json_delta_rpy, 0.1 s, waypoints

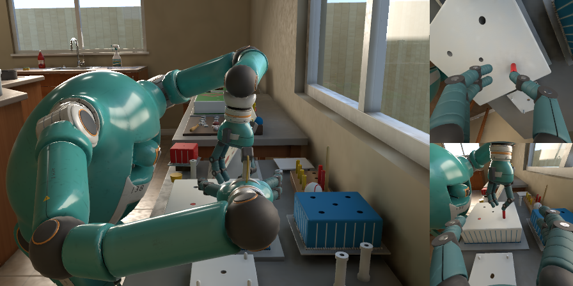R 474 -262 211, -28 95 -14, 96 28 0, 126, tips 0 -73 145, 12 72 146, -12 71 147. L 417 -99 154, -11 4 -99, 91 -40 -11, 29, tips 0 22 145, 12 -23 147, -12 -23 147. Base. Camera 623 -939 474, -27 93 -26, 96 28 -2

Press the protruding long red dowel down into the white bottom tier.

{"right": {"position": {"x": 1.3, "y": 0.3, "z": -0.9}, "rotation": {"roll": 0.1, "pitch": -0.1, "yaw": 0.0}, "thumb": {"thumb_x": 0.0, "thumb_y": -0.1, "thumb_z": -0.2}, "index": {"index_x": 0.0, "index_y": -0.6, "index_z": -0.1}, "middle": {"middle_x": 0.0, "middle_y": 0.4, "middle_z": -0.3}}, "left": {"position": {"x": 0.0, "y": 0.0, "z": -34.0}, "rotation": {"roll": -0.3, "pitch": -1.2, "yaw": -0.1}, "grip": 0.25, "thumb": {"thumb_x": 0.0, "thumb_y": 2.9, "thumb_z": 1.5}, "index": {"index_x": 0.0, "index_y": 0.3, "index_z": 0.2}, "middle": {"middle_x": 0.0, "middle_y": 0.1, "middle_z": 0.1}}, "base": {"forward": 0.2, "left": 0.9, "turn_left": 0.0}}
